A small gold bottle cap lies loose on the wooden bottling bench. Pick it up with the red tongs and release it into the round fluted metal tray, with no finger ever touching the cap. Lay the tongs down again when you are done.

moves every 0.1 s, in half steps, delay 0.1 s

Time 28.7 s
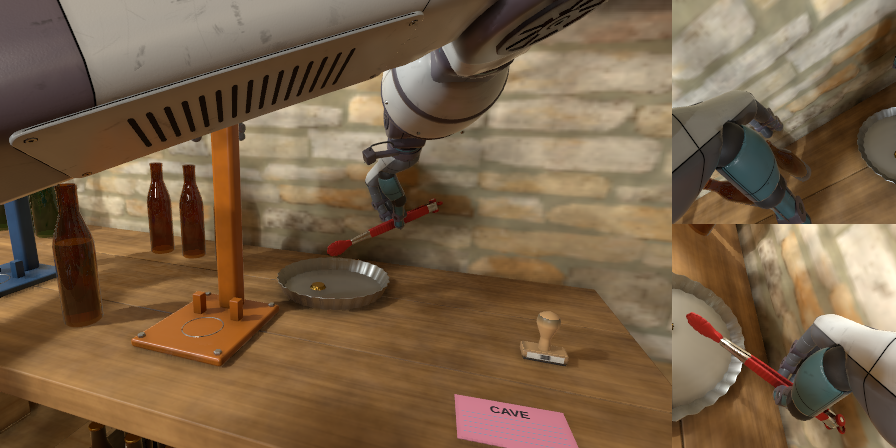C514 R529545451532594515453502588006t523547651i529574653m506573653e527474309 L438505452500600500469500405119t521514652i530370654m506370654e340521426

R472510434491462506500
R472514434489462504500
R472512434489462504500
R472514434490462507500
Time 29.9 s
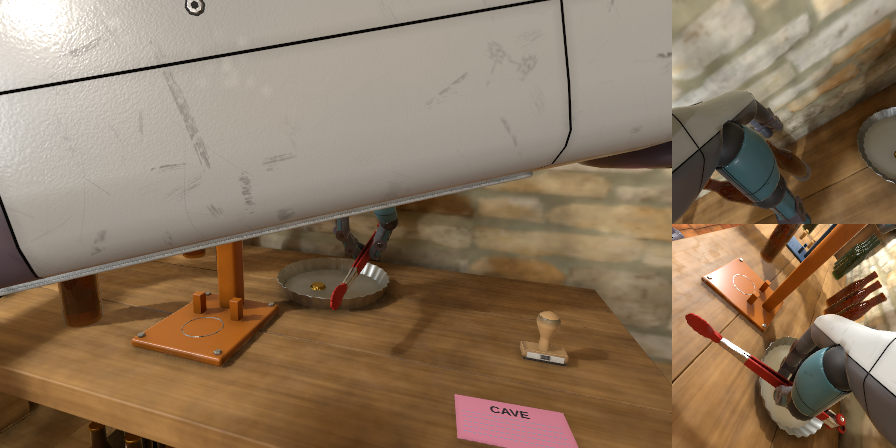C514 R511552409511598516403507523006t522547651i529574653m506573653e536489288 L439505452500600500469500405119t521514652i530370654m506370654e340521426

R471514435488462506500
R471514435489462504500
R471514435489462504500
R471514435488462503500
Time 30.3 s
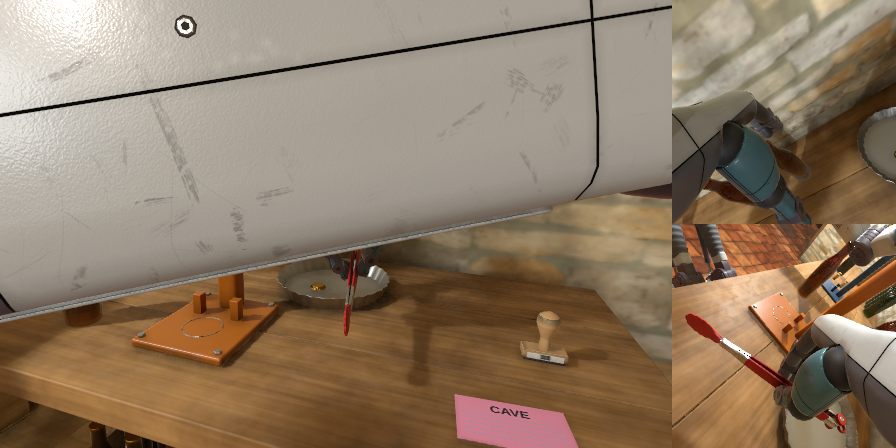C514 R504555394504599512401505491006t522547651i529574653m506573653e536491284 L439505452500600500469500405119t521514652i530370654m506370654e340521426

R471516435488462503500
R470524437488462503500
R472534438488466503500
R480556457489476502500
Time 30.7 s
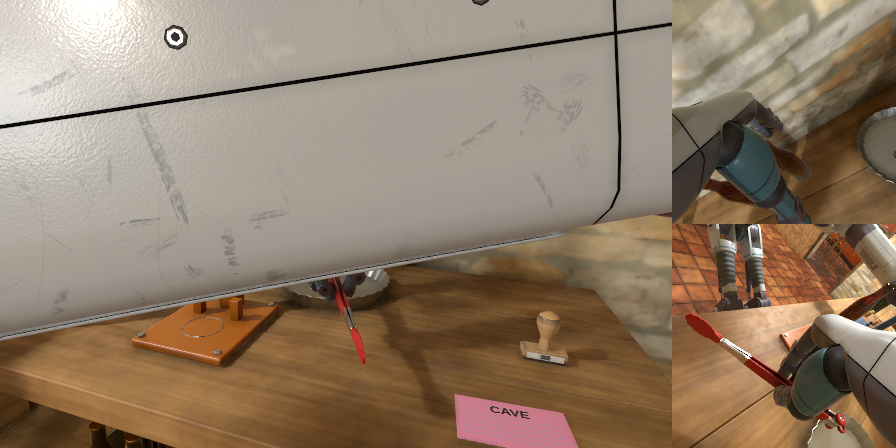C514 R499559381500600506406502467006t522547651i529574653m506573653e537493283 L439505452500600500469500405119t521514652i530370654m506370654e340521426

R490572477490486500500
R494566491
R497546498496498499500
R500530500
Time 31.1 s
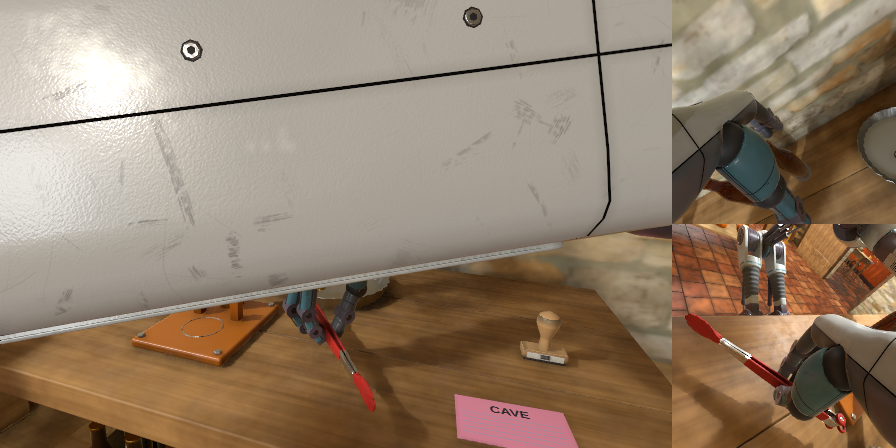C514 R497572377500600501409500459006t522547651i529574653m506573653e537495286 L439505452500600500469500405119t521514652i530370654m506370654e340521426

R501524498
R501514498
hold
hold
